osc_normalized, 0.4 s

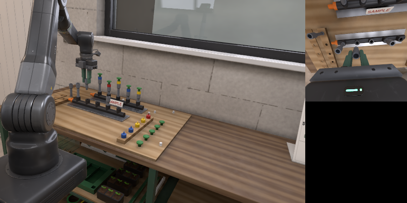R 573 219 176, -1 0 -100, 0 -100 0, 22. Base. Camera -348 -562 508, 87 36 -34, 41 -91 10

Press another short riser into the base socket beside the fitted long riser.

[0.009, -0.032, -0.159, 0.000, 0.000, 0.000, 1.00, 0.000, 0.000, 0.000]
